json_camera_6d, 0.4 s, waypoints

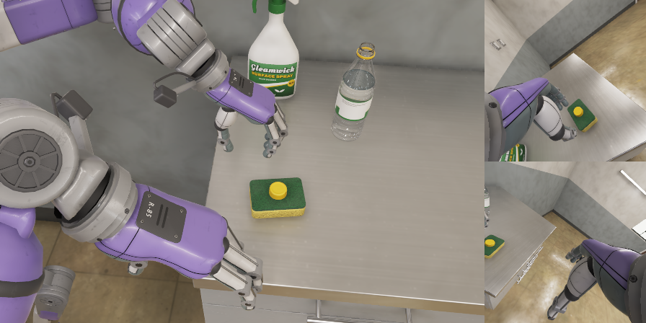R -51 112 480, 0 63 77, 100 8 -6, 96, tips 15 -12 123, 21 106 124, 4 106 125, -13 107 122. L 10 -24 749, 0 63 77, -100 -8 6, 47, tips 15 -15 124, 21 -78 126, 3 -78 126, -12 -78 122. Camera 711, 0 -63 -77
{"right": {"position": [-0.051, 0.112, 0.480], "rotation": [0.098, -0.770, 0.631, 0.995, 0.078, -0.060], "gripper": 0.096, "thumb": [0.015, -0.012, 0.123], "index": [0.021, 0.106, 0.124], "middle": [0.004, 0.106, 0.125], "ring": [-0.013, 0.107, 0.122]}, "left": {"position": [0.010, -0.024, 0.749], "rotation": [-0.098, 0.770, -0.631, -0.995, -0.077, 0.060], "gripper": 0.047, "thumb": [0.015, -0.015, 0.124], "index": [0.021, -0.078, 0.126], "middle": [0.003, -0.078, 0.126], "ring": [-0.012, -0.078, 0.122]}}

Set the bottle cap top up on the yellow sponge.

{"done": true}
